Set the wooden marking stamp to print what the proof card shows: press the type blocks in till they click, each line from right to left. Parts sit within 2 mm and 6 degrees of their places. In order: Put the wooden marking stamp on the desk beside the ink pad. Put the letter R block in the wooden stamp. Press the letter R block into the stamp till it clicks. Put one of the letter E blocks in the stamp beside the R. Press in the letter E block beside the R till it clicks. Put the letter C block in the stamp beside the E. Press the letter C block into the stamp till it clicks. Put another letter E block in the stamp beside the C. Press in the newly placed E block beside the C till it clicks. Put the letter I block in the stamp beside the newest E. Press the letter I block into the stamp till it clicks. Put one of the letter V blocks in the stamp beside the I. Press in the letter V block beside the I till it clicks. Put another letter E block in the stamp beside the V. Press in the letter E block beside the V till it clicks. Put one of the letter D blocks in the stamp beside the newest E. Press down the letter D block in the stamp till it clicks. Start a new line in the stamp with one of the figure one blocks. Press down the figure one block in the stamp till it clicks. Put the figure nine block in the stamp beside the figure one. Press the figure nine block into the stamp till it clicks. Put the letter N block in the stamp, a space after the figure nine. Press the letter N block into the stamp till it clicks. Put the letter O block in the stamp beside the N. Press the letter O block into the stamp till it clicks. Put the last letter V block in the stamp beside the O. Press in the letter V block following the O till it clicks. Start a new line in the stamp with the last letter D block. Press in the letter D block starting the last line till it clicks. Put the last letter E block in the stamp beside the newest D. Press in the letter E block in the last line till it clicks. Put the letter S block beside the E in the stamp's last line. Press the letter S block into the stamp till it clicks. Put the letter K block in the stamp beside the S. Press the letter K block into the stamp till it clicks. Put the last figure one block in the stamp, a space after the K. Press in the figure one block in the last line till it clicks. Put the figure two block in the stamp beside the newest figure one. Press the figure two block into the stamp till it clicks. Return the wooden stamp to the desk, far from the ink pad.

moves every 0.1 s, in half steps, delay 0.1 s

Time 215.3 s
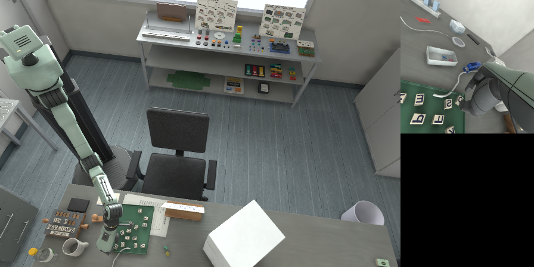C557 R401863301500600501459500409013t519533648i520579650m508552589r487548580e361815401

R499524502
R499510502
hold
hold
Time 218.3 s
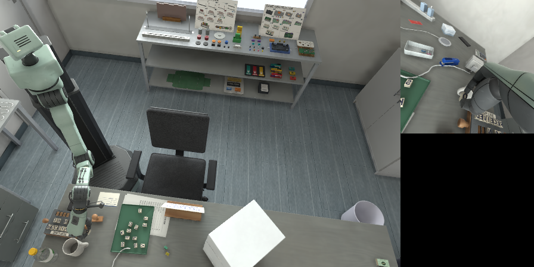C557 R363839318500600500473500404007t519538648i521574650m508555576r487552568e338831416

R397522545502490501500
R402534542502490501500
R410544538502490501500
R432550530500492500500
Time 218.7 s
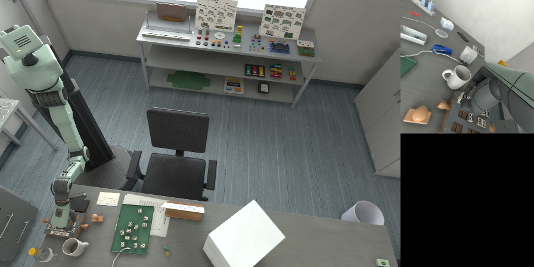C557 R341845327500600500481500402007t519538648i521574650m508555576r487552568e328837429

R455552521
R476542511500498503500
R489530504
R497516500500500500500
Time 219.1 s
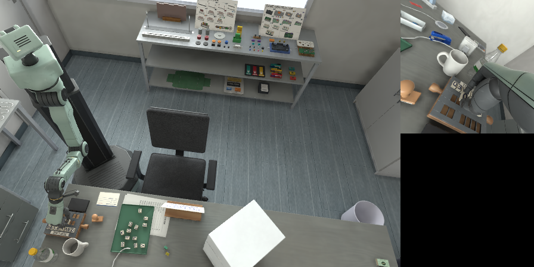C557 R332854331500600500484500401007t519538648i521574650m508555576r487552568e325839437

hold
hold
hold
hold
R499504502500498500500
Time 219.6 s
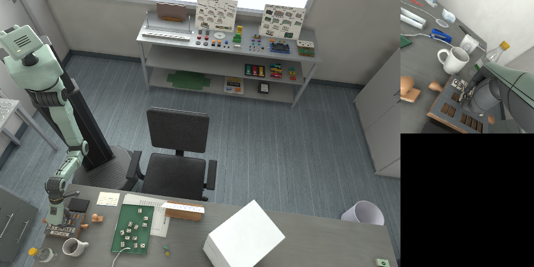C557 R332856331500600500484500401007t519538648i521574650m508555576r487552568e325839437

R500510503
R500514503500498500500
R500516500
R500514500
